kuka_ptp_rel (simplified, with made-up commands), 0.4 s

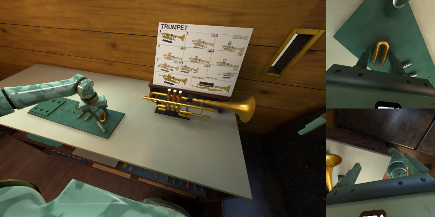R joints 90 79 -66 125 -130 133 -122, 360 -360 240, -1 0 -100, -87 -50 1, 110. L joints 73 74 -85 96 -124 86 35, 435 451 27, 0 0 -100, -60 80 -1, 48. Torso joints 331. Base. Head 15 48. Camera 145 20 525, 65 17 -74, 26 -97 0

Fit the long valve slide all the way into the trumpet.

L: PTP_REL {A1 -0.44, A2 -0.24, A3 -0.06, A4 -0.40, A5 0.10, A6 -0.55, A7 0.11}
L: GRIP(34.2)
